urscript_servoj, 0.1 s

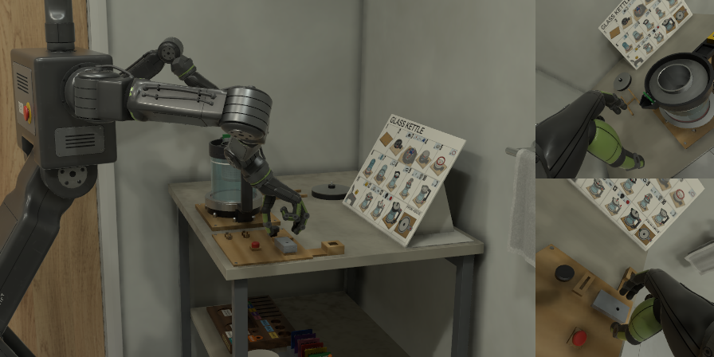R joints 88 49 -118 115 34 -67 99, 474 -223 57, -1 -4 -100, 98 -21 -1, 47, tips 15 16 124, 24 78 125, 7 78 125, -10 40 66, -21 39 60. L joints 48 50 -24 110 61 -92 15, 498 273 249, -2 2 -100, -94 35 3, 82, tips 15 2 125, 24 -96 125, 6 -95 126, -10 -40 66, -21 -39 59. Torso joints 453. Base. Camera -401 -1772 623, 46 86 -24, 88 -47 0
servoj([1.5278, 0.8553, -2.0566, 2.0069, 0.5977, -1.1619, 1.7217]) # right
rq_move(129) # right
set_thumb([0.015, 0.016, 0.124]) # right
set_index([0.024, 0.078, 0.125]) # right
set_middle([0.007, 0.078, 0.125]) # right
set_ring([-0.010, 0.040, 0.066]) # right
set_little([-0.021, 0.039, 0.060]) # right
servoj([0.8432, 0.8720, -0.4203, 1.9232, 1.0718, -1.6102, 0.2561]) # left
rq_move(36) # left
set_thumb([0.015, 0.002, 0.125]) # left
set_index([0.024, -0.096, 0.125]) # left
set_middle([0.006, -0.095, 0.126]) # left
set_ring([-0.010, -0.040, 0.066]) # left
set_little([-0.021, -0.039, 0.059]) # left
set_torso([0.453])
set_base([0.000, 0.000, 0.0000])

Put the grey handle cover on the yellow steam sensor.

servoj([1.5123, 0.8383, -2.0546, 1.9833, 0.5910, -1.1539, 1.7265]) # right
set_ring([-0.010, 0.040, 0.065]) # right
rq_move(37) # left
set_little([-0.021, -0.039, 0.060]) # left
set_base([0.000, 0.000, -0.0001])
